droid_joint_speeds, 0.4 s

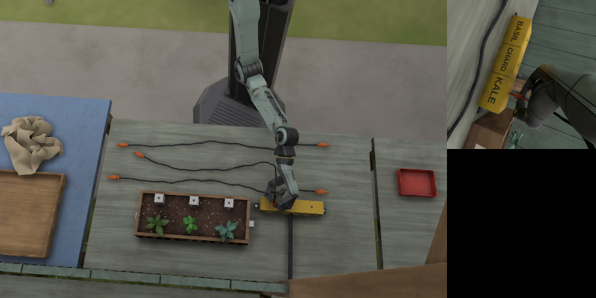R joints -49 9 95 -36 -44 -36, 591 397 89, 86 -26 -45, 29 96 -1, 2, tips 24 40 128, 24 69 131, 8 54 76, -14 52 67. Torso joints 663. Base. Camera 925 370 1457, -31 -16 -94, -46 89 0

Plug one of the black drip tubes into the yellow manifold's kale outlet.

[0.00, 0.00, -0.04, -0.03, 0.03, 0.04, 1.00, -0.001, 0.006, -0.001, 0.000, -0.004, -0.001, 0.000, 0.000, 0.000, 0.000, 0.000, 0.000, 0.000, 0.000, 0.000, 0.000]
